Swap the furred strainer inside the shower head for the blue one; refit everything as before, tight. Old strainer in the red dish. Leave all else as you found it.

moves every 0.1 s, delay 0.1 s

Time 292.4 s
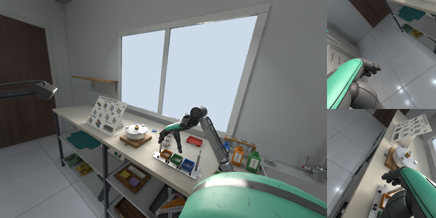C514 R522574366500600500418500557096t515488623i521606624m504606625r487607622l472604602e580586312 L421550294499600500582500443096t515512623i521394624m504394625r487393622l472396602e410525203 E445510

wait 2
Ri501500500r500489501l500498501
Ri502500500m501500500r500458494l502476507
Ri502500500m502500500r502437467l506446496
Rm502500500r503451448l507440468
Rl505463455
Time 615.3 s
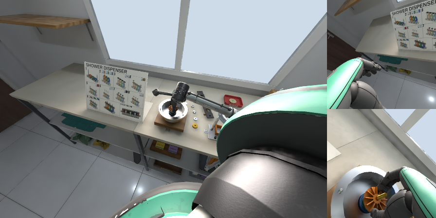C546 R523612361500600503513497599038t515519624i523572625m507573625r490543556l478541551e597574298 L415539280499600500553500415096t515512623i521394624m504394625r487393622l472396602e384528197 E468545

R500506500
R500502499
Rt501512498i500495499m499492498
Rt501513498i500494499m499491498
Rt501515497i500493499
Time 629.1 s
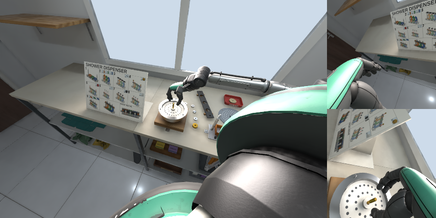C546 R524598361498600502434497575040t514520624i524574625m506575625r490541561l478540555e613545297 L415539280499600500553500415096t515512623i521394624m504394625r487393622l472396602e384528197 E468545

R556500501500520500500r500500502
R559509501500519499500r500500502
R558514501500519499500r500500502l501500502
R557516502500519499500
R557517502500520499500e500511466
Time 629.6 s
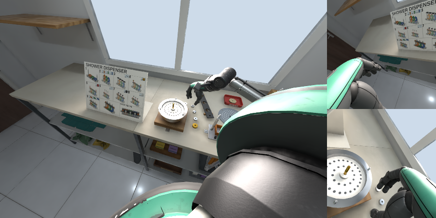C546 R551598362498600502462497593042t514519624i524575625m506575625r490541565l478540558e615565274 L415539280499600500553500415096t515512623i521394624m504394625r487393622l472396602e384528197 E468545

R557517502500520499500l500499501
R557517501500519500500
R557516501500519500500
R557516502500519499500
R556516502500519499500
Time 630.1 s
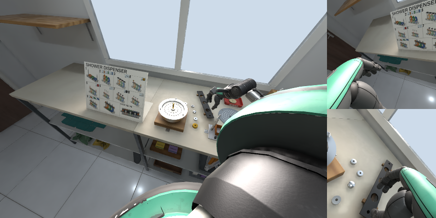C546 R580606362499600502495498600042t514519624i524575625m506575625r490541566l478539559e614571259 L415539280499600500553500415096t515512623i521394624m504394625r487393622l472396602e384528197 E468545

R556517502500519499500e497503490
R557517501500519499500e498502493
R556517501500519499500
R551520501500519500500
R542522501500518499500
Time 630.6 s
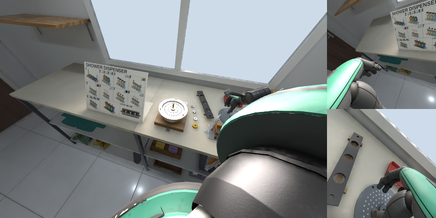C546 R608615362500600502528498596042t514519624i524575625m506575625r490541566l478539559e612573254 L415539280499600500553500415096t515512623i521394624m504394625r487393622l472396602e384528197 E468545

R525516501500512499500
R509506501
hold
hold
hold
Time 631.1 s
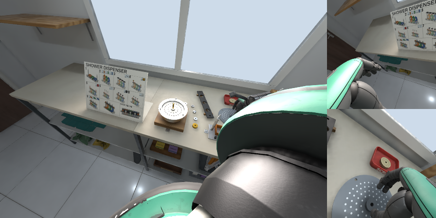C546 R620621363501600502544498590042t514519624i524575625m506575625r490541566l478539559e610576255 L415539280499600500553500415096t515512623i521394624m504394625r487393622l472396602e384528197 E468545

R500500500
R500502500
R502511498
R503521496
R502525496
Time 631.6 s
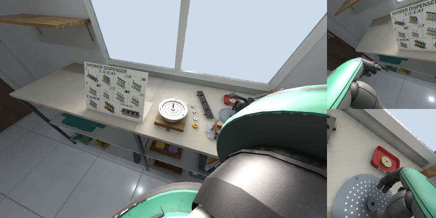C546 R620624362501600502544498590042t514519624i524575625m506575625r490541566l478539559e610576254 L415539280499600500553500415096t515512623i521394624m504394625r487393622l472396602e384528197 E468545

R501521499
R500512500
hold
hold
hold
R500501500
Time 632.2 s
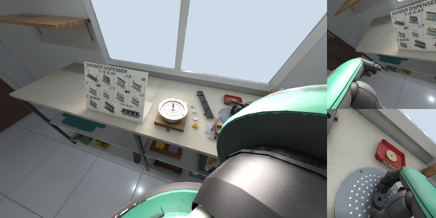C546 R621631362501600502544498590042t514519624i524575625m506575625r490541566l478539559e608578254 L415539280499600500553500415096t515512623i521394624m504394625r487393622l472396602e384528197 E468545

hold
R500501500
Rt501500500
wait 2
Rt501504500i500495500m500495500
hold
Rt500504500i500495500m500495500
Rt500504500i500495500m500495500
Rt500504500i500495500m500495500
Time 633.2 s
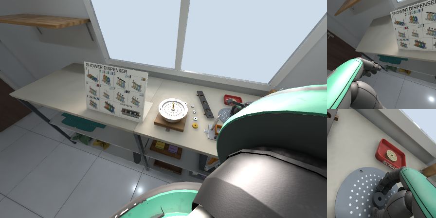C546 R621631362501600502544498590034t515521624i524570625m506570625r490541566l478539559e608578254 L415539280499600500553500415096t515512623i521394624m504394625r487393622l472396602e384528197 E468545

Rt500504500i500495500m500498500
Rt500505500i500495500m500500499
Rt500505500i499500500
Rt500505500
Rt500505500i500501500
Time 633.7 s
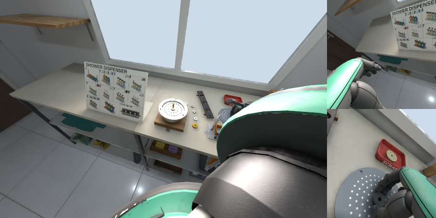C546 R621631362501600502544498590026t515526625i523566626m506569625r490541566l478539559e608578254 L415539280499600500553500415096t515512623i521394624m504394625r487393622l472396602e384528197 E468545

Rt500501500i500499500
Rt501508498i500495499m500496499
Rt502515496i499491498m500493498r500500497l501501498
Rt502520494i499489497m500490497
Rr500500497l501501497
Rt502519494i498489497m499490497r500500497
Rl501500498
Rr500500497l500500498
hold
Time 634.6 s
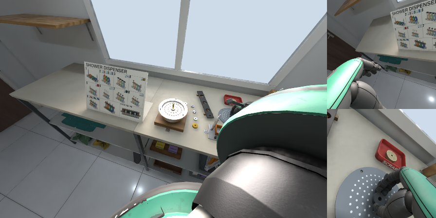C546 R621631362501600502544498590021t515529624i524564625m505567625r490541561l479540556e608578254 L415539280499600500553500415096t515512623i521394624m504394625r487393622l472396602e384528197 E468545

R500500500r500501497l500500498
R500495500
R499487501500499500500m501491497r500501498l500501498e505494499
R492471503501493500500e510487500
R482459506500486500500r500501498
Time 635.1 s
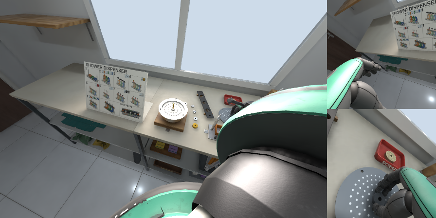C546 R621629362501600502544498590021t515529624i524564625m506567625r490541558l478540553e609577254 L415539280499600500553500415096t515512623i521394624m504394625r487393622l472396602e384528197 E468545

R467460511500482500500
R455469515500482500500r500501499l500501499
R448476517500482500500
R448477518500482500500
R448478517500482501500
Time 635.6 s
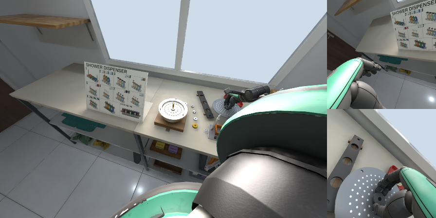C546 R604613367501600503518497598021t515529624i524564626m506567625r490543556l478542551e613571259 L415539280499600500553500415096t515512623i521394624m504394625r487393622l472396602e384528197 E468545

R448477514500483501500e505488527
R447478507500482500500e504487524
R445478500500482500500e503488521
R445479494500482501500e502490517
R445482489500482501500
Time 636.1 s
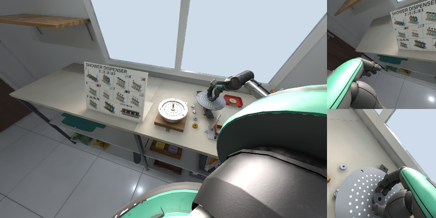C546 R577602373500600503486498599021t515529624i524564626m506567625r490543556l478542551e615566271 L415539280499600500553500415096t515512623i521394624m504394625r487393622l472396602e384528197 E468545

R446482487500482501500
R445484487500482500500
R445488487500483500500
R444492487500483501500e499479527
R443496487500482501500
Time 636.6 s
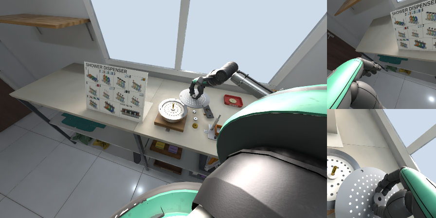C546 R549594367500600502456498590021t515529624i524564626m506567625r490543556l478542551e615560282 L415539280499600500553500415096t515512623i521394624m504394625r487393622l472396602e384528197 E468545

R444501487500482501500
R453509489500482501500
R465515492500483501500
R481512496500489501500
R493505499
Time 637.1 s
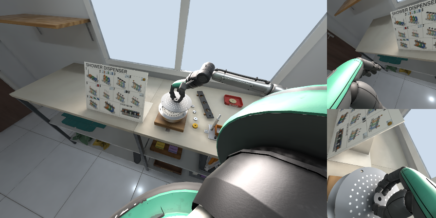C546 R524597361499600502431498572021t515529624i524564626m506567625r490543556l478542551e613545297 L415539280499600500553500415096t515512623i521394624m504394625r487393622l472396602e384528197 E468545

hold
hold
hold
R500500500500502500500
R500501500500503500500
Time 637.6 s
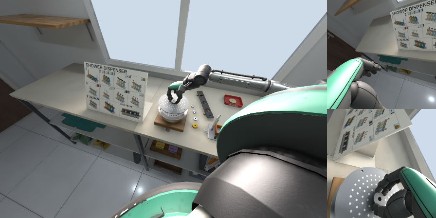C546 R522598361498600502428497569021t515529624i524564626m506567625r490543556l478542551e612542299 L415539280499600500553500415096t515512623i521394624m504394625r487393622l472396602e384528197 E468545

R500502500500503500500
R500503500
R500505500
R500506499
hold
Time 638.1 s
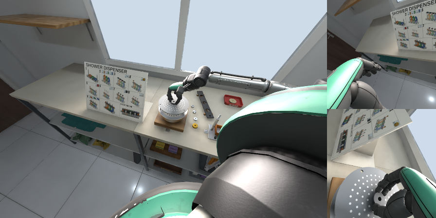C546 R522600361498600502431497572021t515529624i524564626m506567625r490543556l478542551e612542299 L415539280499600500553500415096t515512623i521394624m504394625r487393622l472396602e384528197 E468545

R500501500
hold
hold
hold
R500508500
R500515499
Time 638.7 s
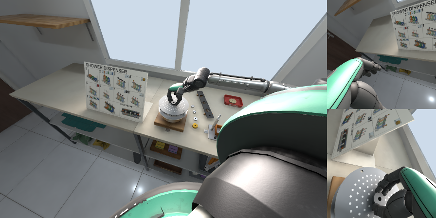C546 R522601361498600502431497572021t515529624i524564626m506567625r490543556l478542551e612541299 L415539280499600500553500415096t515512623i521394624m504394625r487393622l472396602e384528197 E468545

R501516499
R501510500
hold
R500501500
hold
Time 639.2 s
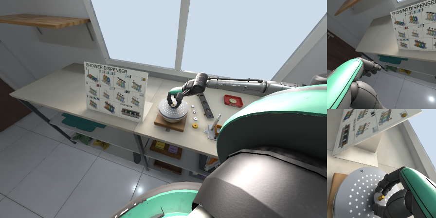C546 R522606361498600502431497572021t515529624i524564626m506567625r490543556l478542551e611539301 L415539280499600500553500415096t515512623i521394624m504394625r487393622l472396602e384528197 E468545

Rt500519494m500491496
hold
R500502500
R500507500
R500508500
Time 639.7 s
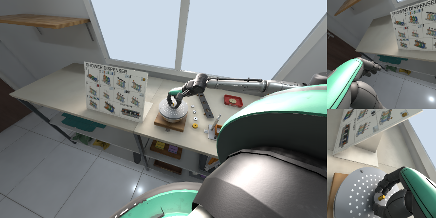C546 R522607361498600502431497572021t515529624i524564626m507567625r490543556l478542551e611538301 L415539280499600500553500415096t515512623i521394624m504394625r487393622l472396602e384528197 E468545

R500505500
hold
hold
R501500500t501514496i498492498m500493498
R500499500t500505499i499497499m500497499
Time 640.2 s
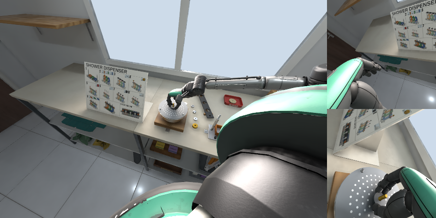C546 R522609361498600502431497572022t515529624i524564626m507567625r490543556l478542551e610534303 L415539280499600500553500415096t515512623i521394624m504394625r487393622l472396602e384528197 E468545

R500498500t500499500i500501500m500501500
R500497500t500499500m500501500
R500490500t500498500i500501500m500502500e503513495
R500482500t500498500i500502500m500502500e504516492
R500478500t500494500i500507500m500505500r500499501l500499501e504518491
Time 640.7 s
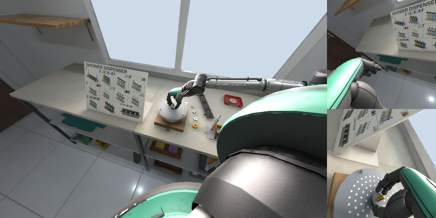C546 R522606361498600502431497572026t515527624i524566626m507569625r490543556l478542551e611536302 L415539280499600500553500415096t515512623i521394624m504394625r487393622l472396602e384528197 E468545

R501477499500501500500t500491500i500510500m500508500r500497503l500500503e504519490
R510476494500507500500i500507500m500505500r500498506l500499504e506532480
R523479487499515500500m500502500l501497504
R535487482499520500500r500500503l501498504
R541495480499521499500r500500502l501499504
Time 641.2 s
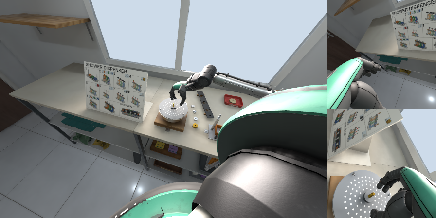C546 R528595357498600502441497581043t514518624i524576626m507576625r490540562l478539556e614551292 L415539280499600500553500415096t515512623i521394624m504394625r487393622l472396602e384528197 E468545

R543504479499521499500r500500502
R542511480499522499500r500500502
R537521482499521499500r500500502l500500501
R531530485499521499500r500500502e499511460
R523539488499521499500
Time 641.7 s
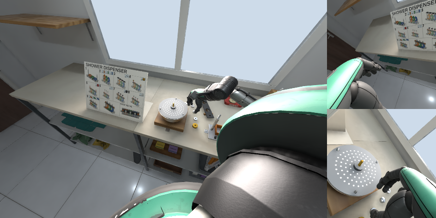C546 R549602347499600501477499597044t515518624i524576626m507576625r490540565l479539559e615568263 L415539280499600500553500415096t515512623i521394624m504394625r487393622l472396602e384528197 E468545

R516543492499521499500
R510545495499520499500
R507541496500519500500
R504527497500512500500
R501510499500505500500
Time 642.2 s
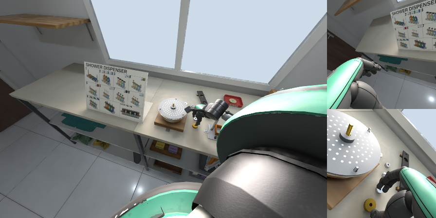C546 R555621344499600500509500600044t515518624i524576626m507576625r490540566l479539560e611574256 L415539280499600500553500415096t515512623i521394624m504394625r487393622l472396602e384528197 E468545

hold
R500499500
hold
R501506500e501498500
R503517499e500499498
R504524499
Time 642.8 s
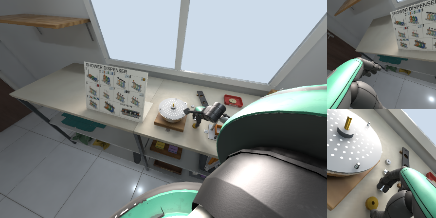C546 R555624344500600500510500599044t515518624i524576626m507576625r490540566l479539560e610575256 L415539280499600500553500415096t515512623i521394624m504394625r487393622l472396602e384529197 E468545

R503524498
R501516500
R499508500
R500502500
hold
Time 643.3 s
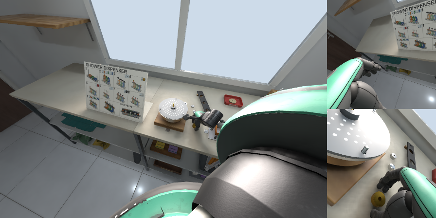C546 R556632344500600500510500599044t515518624i524576626m507576625r490540566l479539560e609577255 L415539280499600500553500415096t515512623i521394624m504394625r487393622l472396602e384528197 E468545

hold
R500501500
hold
hold
R500501500
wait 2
Rt501505500i499493499m500495500
R499500500
Rt500505500i500494500m500495500
Rt500504500i500496500m500495500
